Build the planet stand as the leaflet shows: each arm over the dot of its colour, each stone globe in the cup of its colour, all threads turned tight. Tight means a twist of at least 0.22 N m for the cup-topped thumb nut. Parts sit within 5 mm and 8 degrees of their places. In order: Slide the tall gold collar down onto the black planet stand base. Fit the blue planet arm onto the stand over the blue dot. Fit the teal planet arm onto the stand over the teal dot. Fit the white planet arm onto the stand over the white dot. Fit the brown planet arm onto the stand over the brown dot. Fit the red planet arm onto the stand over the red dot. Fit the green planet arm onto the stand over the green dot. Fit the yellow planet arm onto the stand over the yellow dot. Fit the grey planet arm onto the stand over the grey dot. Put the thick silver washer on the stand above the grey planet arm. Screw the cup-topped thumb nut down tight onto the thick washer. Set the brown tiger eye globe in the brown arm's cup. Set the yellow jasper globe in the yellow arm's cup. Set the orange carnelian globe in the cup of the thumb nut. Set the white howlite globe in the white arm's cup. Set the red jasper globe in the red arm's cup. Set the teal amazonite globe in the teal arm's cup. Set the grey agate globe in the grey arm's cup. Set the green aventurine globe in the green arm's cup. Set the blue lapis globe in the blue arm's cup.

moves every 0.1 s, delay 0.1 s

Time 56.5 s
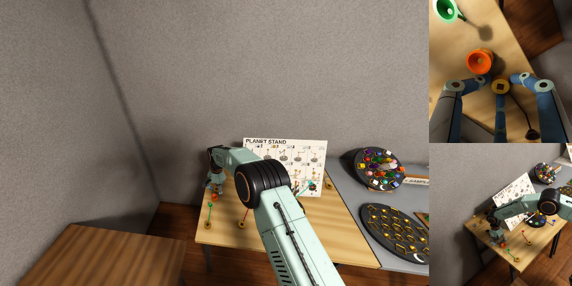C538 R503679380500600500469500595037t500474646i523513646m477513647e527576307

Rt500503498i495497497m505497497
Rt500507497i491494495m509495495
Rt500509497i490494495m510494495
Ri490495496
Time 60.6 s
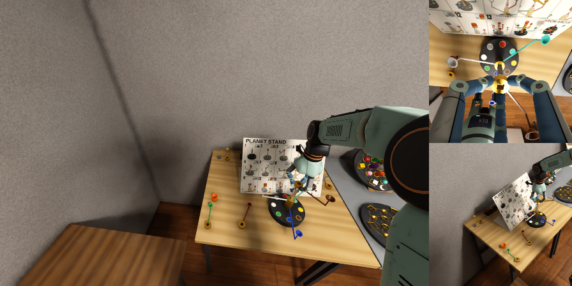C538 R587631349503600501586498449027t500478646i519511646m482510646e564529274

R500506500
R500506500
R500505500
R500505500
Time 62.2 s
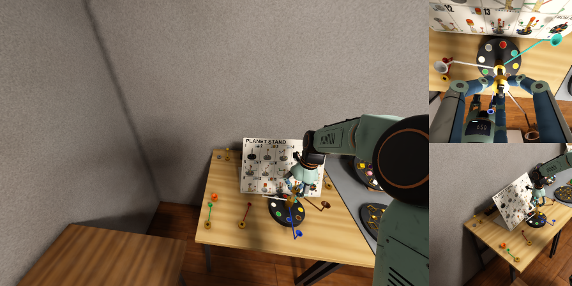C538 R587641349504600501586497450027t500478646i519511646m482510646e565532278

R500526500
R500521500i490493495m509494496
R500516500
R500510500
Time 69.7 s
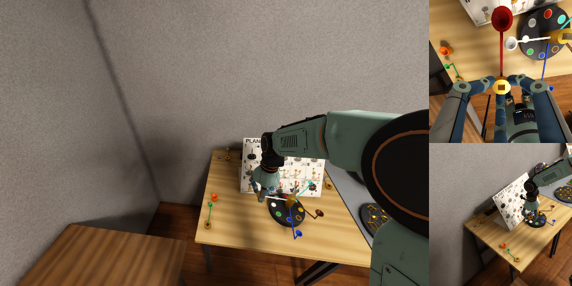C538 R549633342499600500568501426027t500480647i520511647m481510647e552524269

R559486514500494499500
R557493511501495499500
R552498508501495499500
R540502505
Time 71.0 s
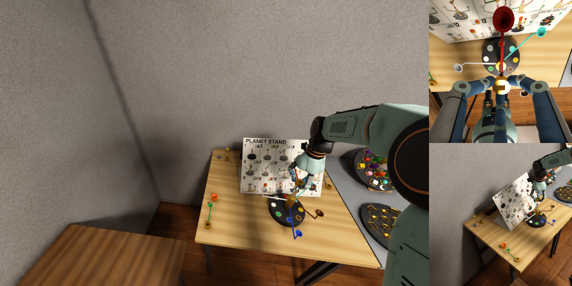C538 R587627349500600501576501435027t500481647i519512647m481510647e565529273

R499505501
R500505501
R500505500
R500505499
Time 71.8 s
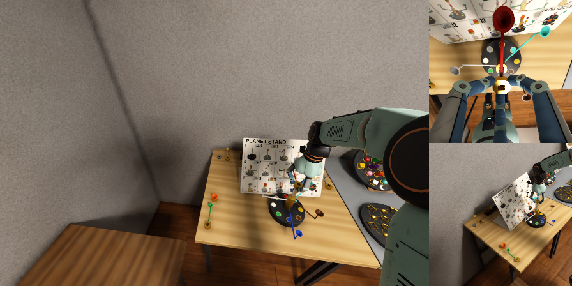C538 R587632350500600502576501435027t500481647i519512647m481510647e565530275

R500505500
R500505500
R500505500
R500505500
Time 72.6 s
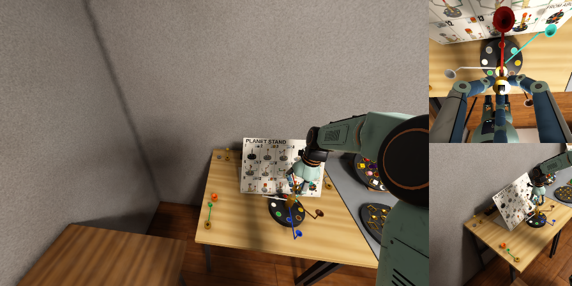C538 R587637350500600502576501435026t500481647i519512647m481510647e566531277

hold
hold
R500507501
R500515501
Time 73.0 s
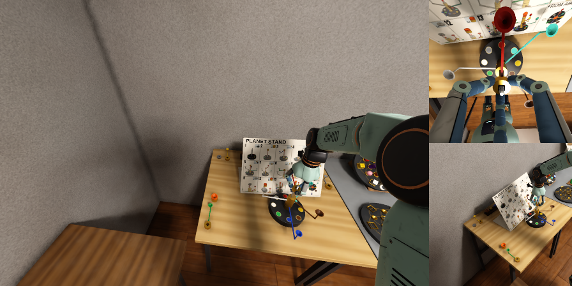C538 R587638350500600502576501435026t500481647i519512647m481510647e566531277

R500519500500499500500i487492493m514493493
R500519500
R500517500
R500514501
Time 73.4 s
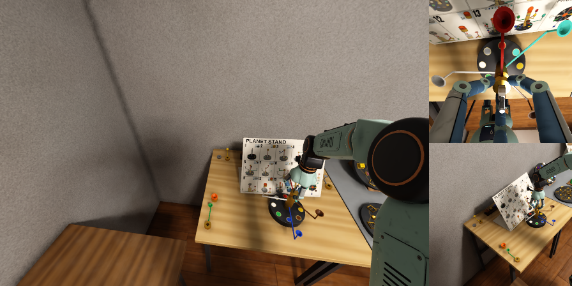C538 R587646350500600501576501435026t500481647i519512647m481511647e567534280

R500510501
R500505501
R500502500
hold
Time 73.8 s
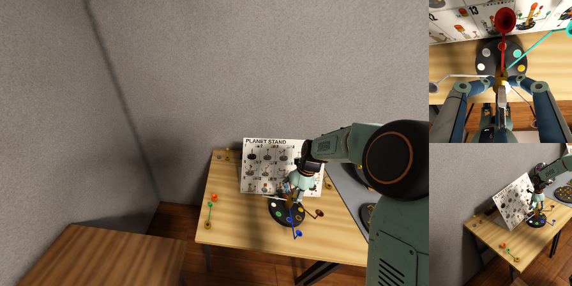C538 R587650350500600501576501435026t500481647i519512646m481511647e567536282

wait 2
Rt500505498i493496497m508497497
Rt500501500i499500500m501500500
Rt500498500i502501500m498501500
Rt500496500i503502500m496502500
Rt500488499i508504499m492504499
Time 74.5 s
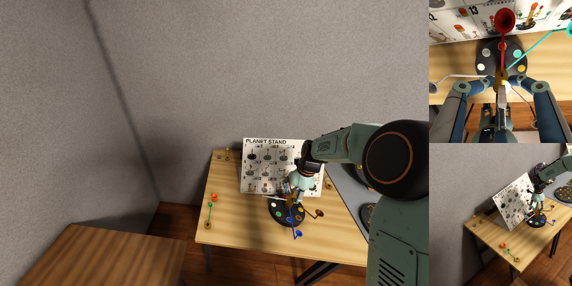C538 R587650350500600502576501435030t500479647i520513647m479512647e567536282

Ri508504500m492505500
Rt500493500i505502500m496503500
Rm499501500
R500496500i500499500
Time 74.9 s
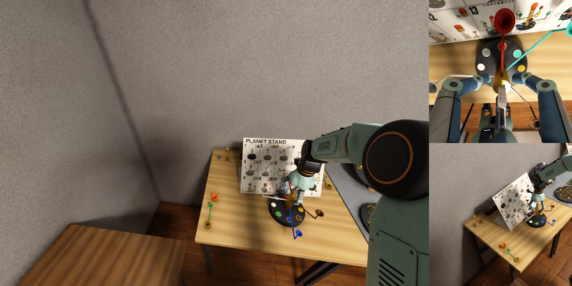C538 R587650350500600502576501435048t500469646i527516647m472516647e567536282

R500489500
R496485504
R488487509
R474488516
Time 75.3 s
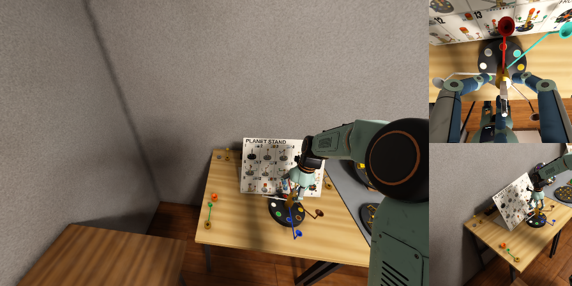C538 R586645351500600502576501435047t500469647i527516647m472516647e566534281

R457486521500499500500
R445488519
R437493513500499500500
R434499505500498500500
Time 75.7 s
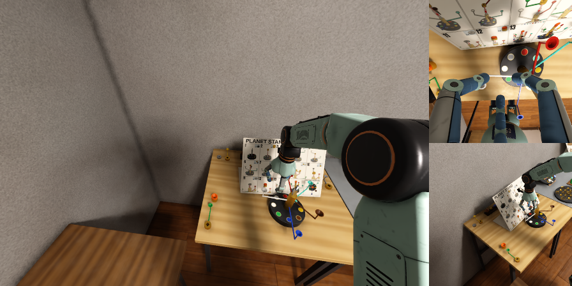C538 R566640359500600502577501436047t500469647i527516647m473516647e559535282

R433504497
R435510489500498500500
R437514483
R439519478499499501500
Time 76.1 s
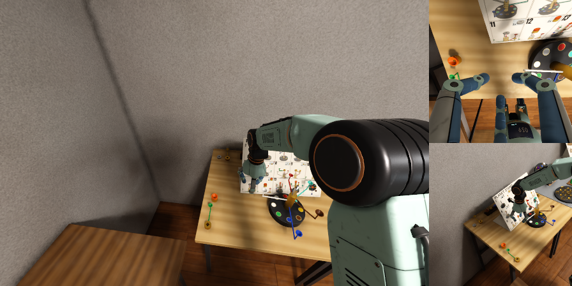C538 R537643357501600501579500438047t500469647i527516647m473516647e548535283

R441522475499499501500
R444524472
R447526469500499501500
R452528468
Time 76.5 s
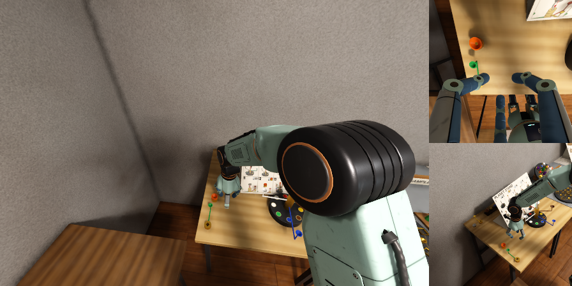C538 R511653345501600501579500439047t500469647i527516647m473516647e536536282

R456529468
R466527475
R479523484
R490515493
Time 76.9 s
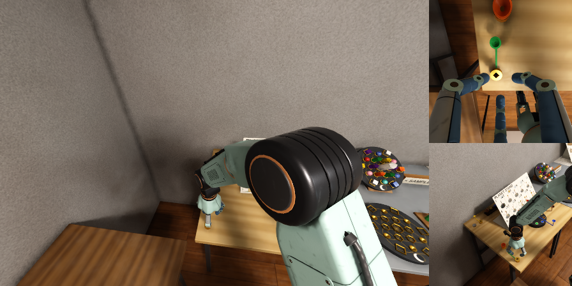C538 R494665334500600501580500440047t500469647i527516647m473516647e526539282

hold
hold
hold
hold
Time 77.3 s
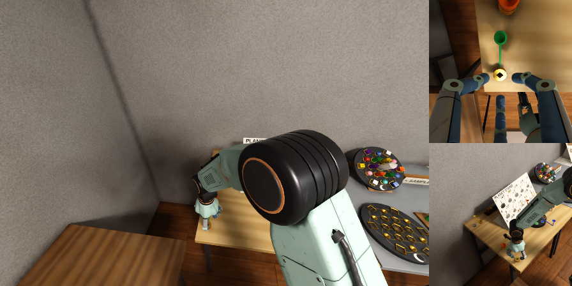C538 R492667333500600500580500439047t500469647i527516647m473516647e524540283

R500510499499499499500
R499520498
R499524499
R500522500
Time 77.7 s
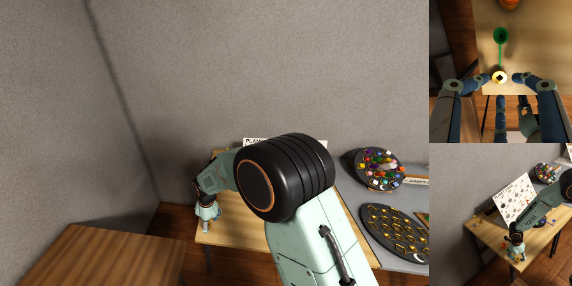C538 R492673332501600499580499440047t500469647i527516647m473516647e522543285

R500517499
R500511500
R500505500
hold
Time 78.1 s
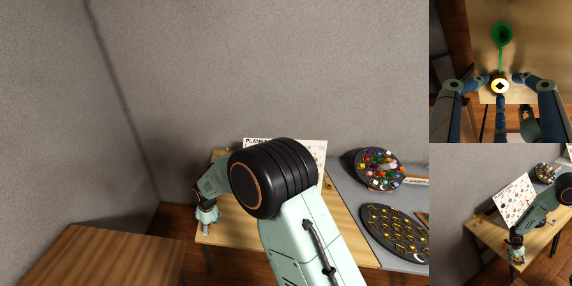C538 R492679332501600499580499440047t500469647i527516647m473516647e521547288

hold
Rt500506500i495497500m505497500
Rt500512500i490494500m511494500
Rt500512500i490494500
Rt500502499i497499499m503498499
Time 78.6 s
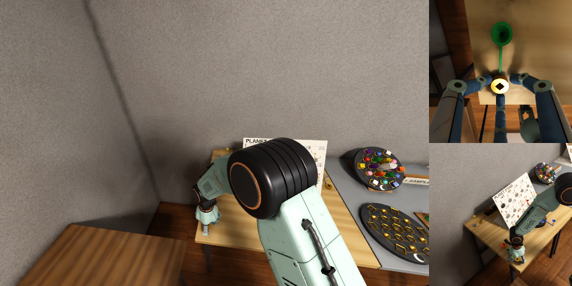C538 R492680332501600500580499440033t500476647i522512647m478512647e521548289

Rt500504498i494496497m506497497
Rt500507496i490494495m510494495
Rt500509497i489494495m511494495
hold
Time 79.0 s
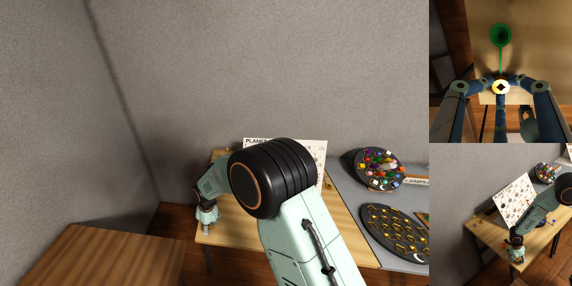C538 R492680332501600500580499440028t500479646i519511646m481511646e521548289

hold
R501494500500499500500t500508497i489494495
R504487500500497500500m511494495
R516477499500490501500
R529468499500481501500i488494495
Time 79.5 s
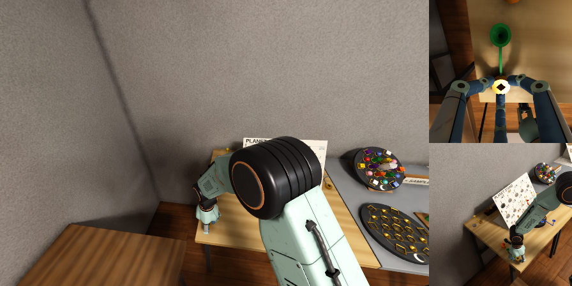C538 R493677332501600500581499442027t500479646i519511646m481511646e522546287

R540460500499471500500
R546456500499465500500
R549455501499461500500
R550456503499459500500
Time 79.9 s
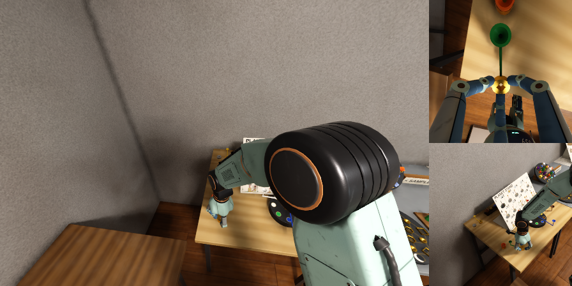C538 R509661332500600500598500478027t500479646i519511646m481511646e534534279

R550459505499458500500
R550463506500458500500
R552465508500457500500
R553468510500457500500
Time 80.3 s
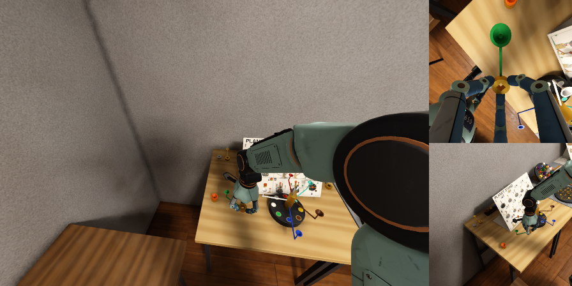C538 R531643333500600500592500539027t500479646i519511646m481511646e546524268

R556472513500457500500
R558476516500458500500
R561481520500459500500
R561486522500461500500
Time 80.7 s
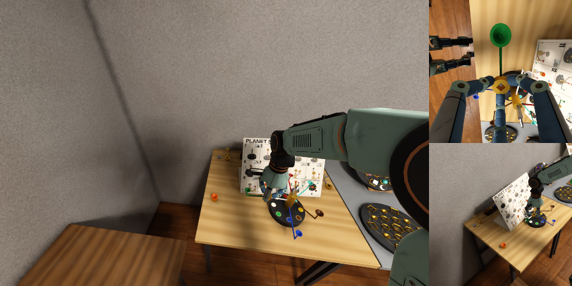C538 R555630338499600500550500587027t500479646i519511646m481511646e554522264

R558494522501465499500
R552499521501471499500
R538503517500482499500
R524504512500491499500
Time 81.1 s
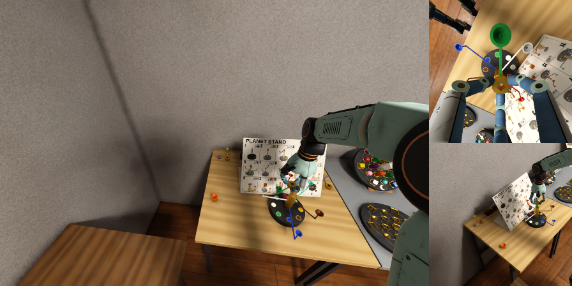C538 R580626347499600501501499600027t500479646i519511646m481511646e562526271

R511503506
hold
hold
hold
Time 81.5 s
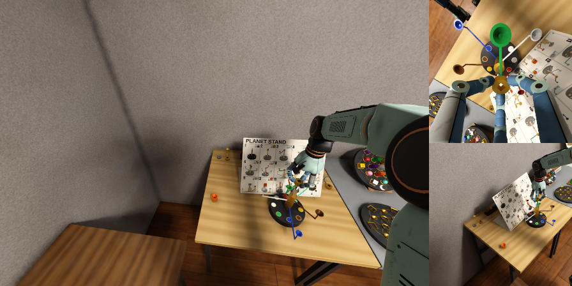C538 R587627350500600500492500600027t500479646i519511646m481511646e565529274

R500500499
R501501497501502500500
R502503496502503500500
R501504497
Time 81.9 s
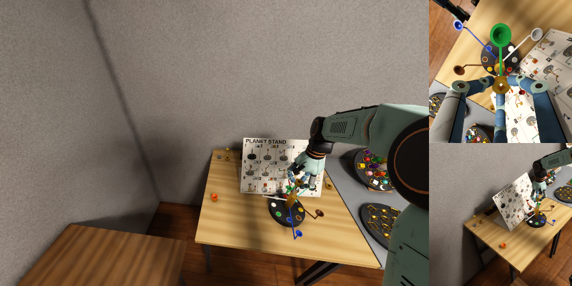C538 R587628349500600501494498600027t500479646i519511646m481511646e565529273

R500505499
R500505500
R500505501
R500505500
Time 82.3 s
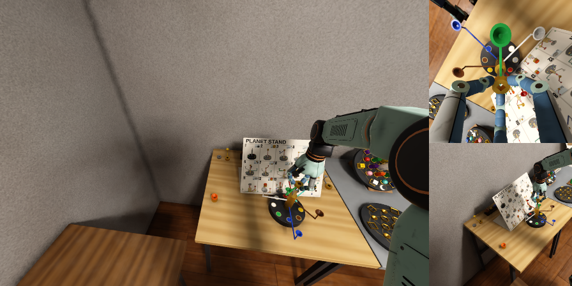C538 R587630349500600502495498600027t500479646i519511646m481511646e565528273

R500506500
R500506500
R500505500
R500505500
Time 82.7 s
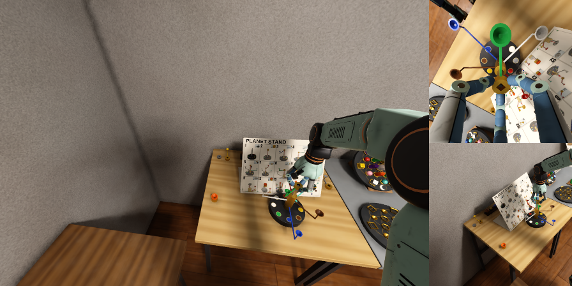C538 R587633349500600502495498600027t500479646i519511646m481511646e565529274

R500505500
R500506500
R499505500
R499505500
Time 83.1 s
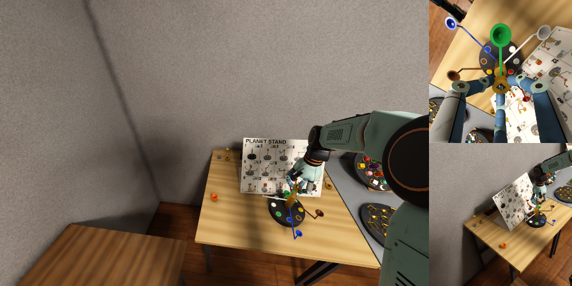C538 R587635349500600502495498600027t500479646i519511646m481511646e566530275

R500505500
R500505500
hold
hold
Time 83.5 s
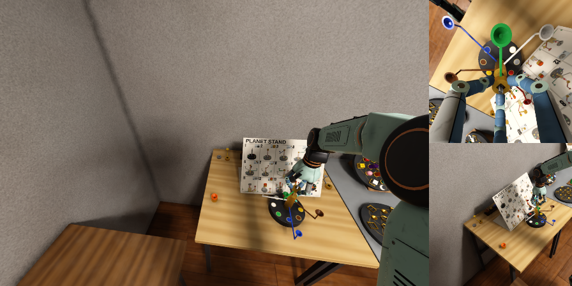C538 R587637349500600502495498600027t500479646i519511646m481511646e566531276

hold
R500509500499499501500
R501517500t500509496i489495495
R500518500
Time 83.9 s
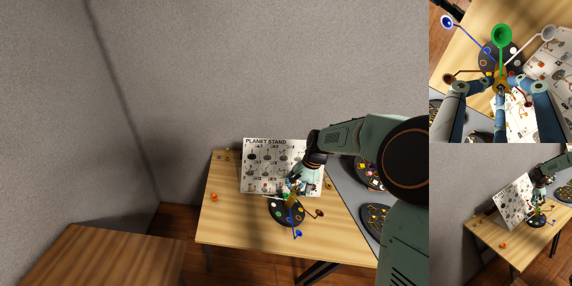C538 R587640349499600501494499600027t500479646i519511646m481510646e566531277

R500514499
R500510499
R500506500
hold
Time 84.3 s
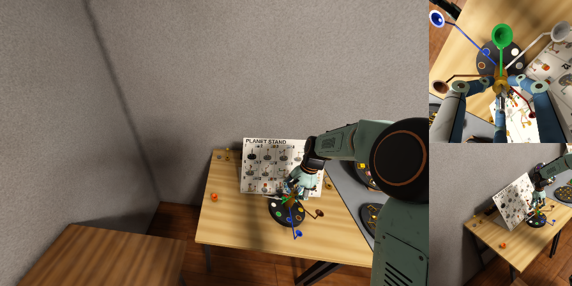C538 R587646349499600501494499600027t500480646i519511646m481511646e567534280

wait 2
R500500500t500504499i494497498m506497498
Rt500499500i499500500m501500500
Rt500498500i502501500m498501500
Rt500496500i503502500m496502500
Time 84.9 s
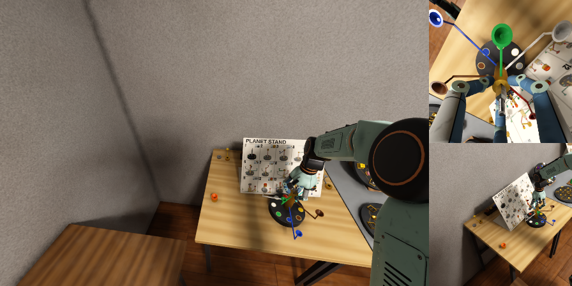C538 R587646349499600501494498600028t500479646i519512646m481511646e567534280

Rt500492500i507504500m493504500
Rt500492500i507504500
Ri505502500
hold
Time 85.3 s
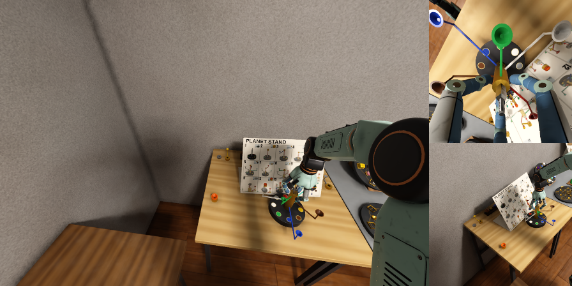C538 R587646349499600501494498600042t500472646i525515646m475514646e567534280

R500493500
R500481500
R500467500
R499457499499502500500
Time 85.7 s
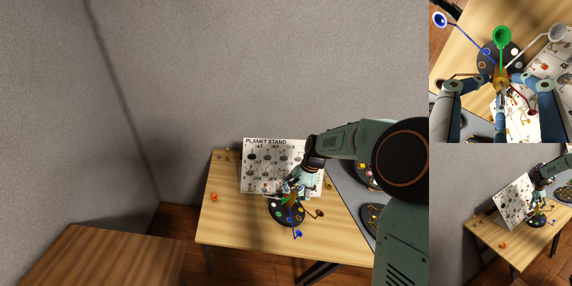C538 R587642349499600502494498600046t500469646i527515646m473515647e567533278

R496459496499503499500
R491469492
R481484484499502500500
R468496475499503500500
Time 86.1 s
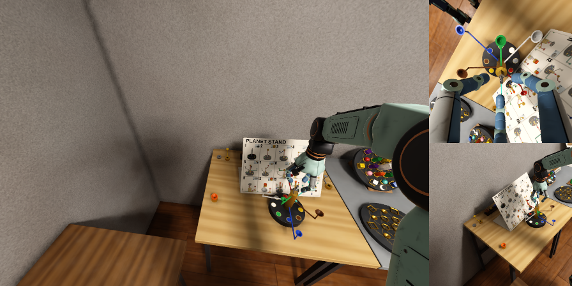C538 R585626347500600501497499600046t500469646i527515646m473515647e564527271

R460504469499503500500
R458508468499503500500
R464508472499503500500
R474506480
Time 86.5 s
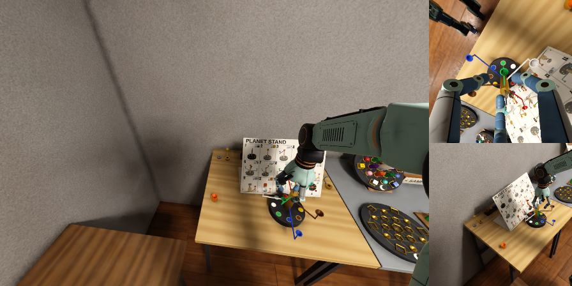C538 R569627335500600500502500600046t500469646i527515646m473515647e558521261

R485504489
hold
hold
hold
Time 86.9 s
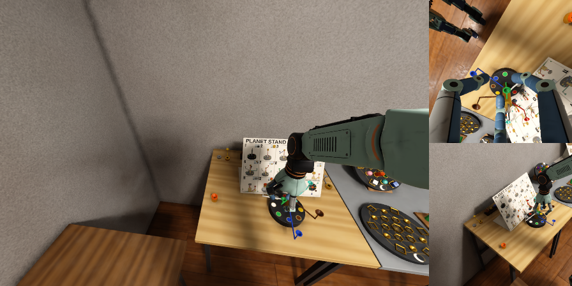C538 R562628329500600500503500600046t500469646i527515646m473515647e555519257

hold
B503500500
R500500500 B513502500
B526504500
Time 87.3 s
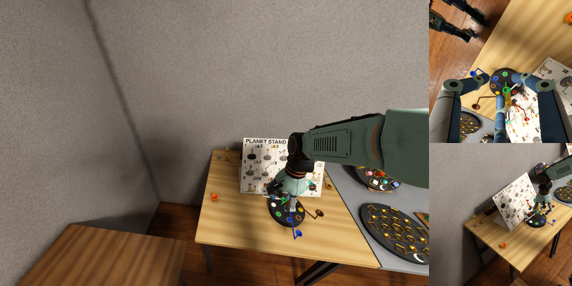C538 R562628329500600500503500600046t500469646i527515646m473515647e555519258

B539505500
B549507500
B556508500
B560508500
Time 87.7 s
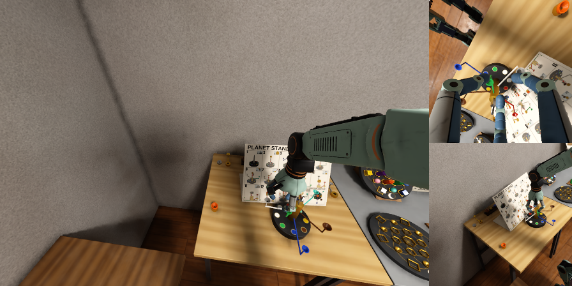C538 R562628329500600500503500600046t500469646i527515646m473515647e555519257

B562508500
B559508500
B552507500
B543506500
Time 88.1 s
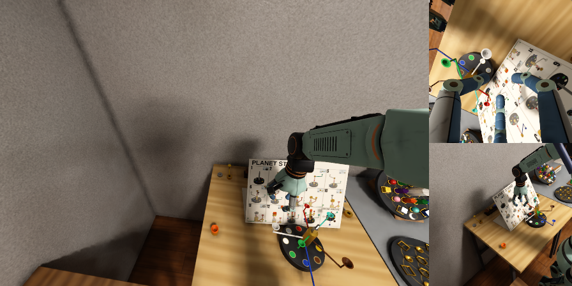C538 R562629329500600499503501600046t500469646i527515646m473515647e555519256

B532505500
B519503500
hold
hold
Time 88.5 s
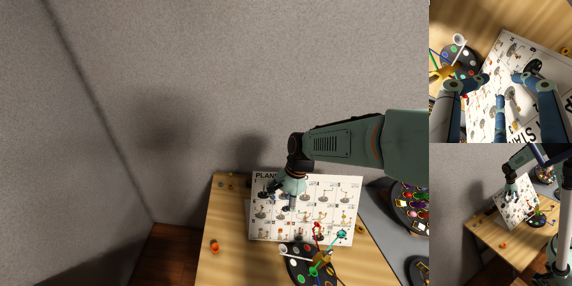C538 R562629329500600499503501600046t500469646i527515646m473515647e555519256

R491486502 B500500500
R481472512
R471463523500501500500
R464459529500502500500
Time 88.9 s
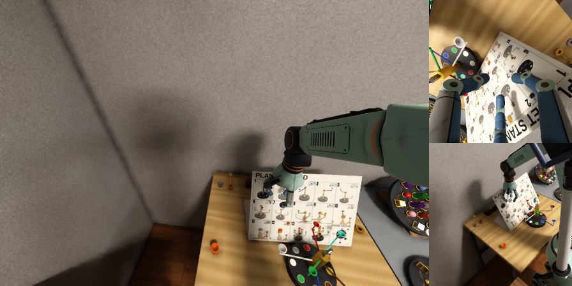C538 R558622332500600500503500600046t500469646i527515646m473515647e554518256

R461464536500503500500
R461477545500504500500
R463496553500505500500
R465513555500505500500
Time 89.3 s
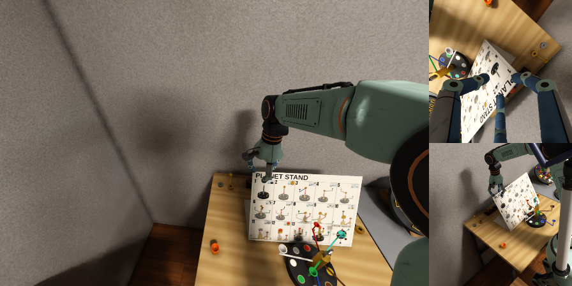C538 R542607347501600500507500600046t500469646i527515646m473515647e550522265

R471530551501505501500
R477543546501506501500
R483554539501505500500
R487561533501504500500
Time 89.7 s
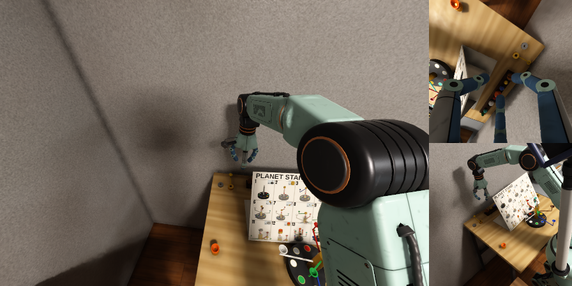C538 R529618369500600499515501599046t500469646i527515646m473515647e543538286

R490564525501503501500
R493567519502502501500
R495566513
R497561508501501500500
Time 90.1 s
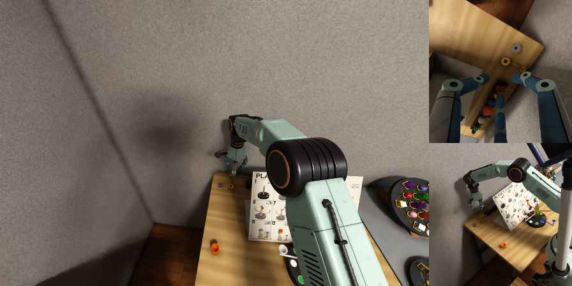C538 R524645381500600499520501598046t500469646i527515646m473515647e540555300

R499548504
R500533501
R501516499
hold
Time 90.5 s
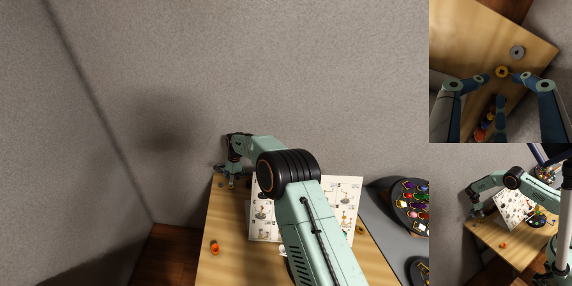C538 R524665383500600500521500598046t500469646i527515646m473515647e538566306

hold
hold
R498511502
R497521503
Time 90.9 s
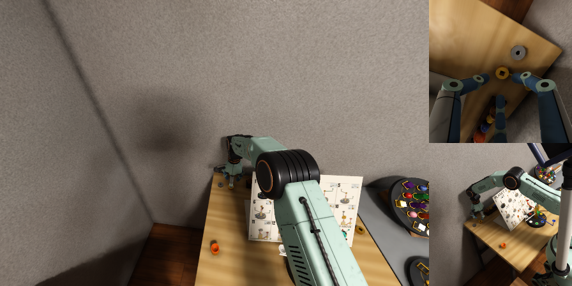C538 R524667383500600500521500598046t500469646i527515646m473515647e538567306

R498525503
R499523501500499500500
R499517500
R499510500
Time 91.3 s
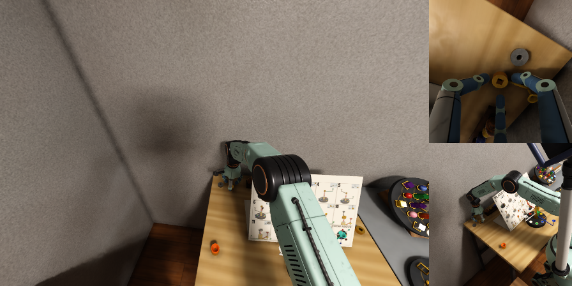C538 R523676384500600500520500598046t500469646i527515646m473515647e537573308

R500505500
hold
hold
hold
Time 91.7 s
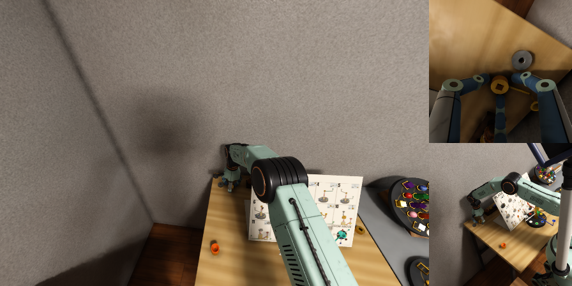C538 R523679384500600500520500598046t500469646i527515646m473515647e537575309

Rt500511500i490494500m510494500
hold
Rt500511500i490494500m511494500
Rt500501499i497499498m503499498
Rt500503498i495497497m506497496
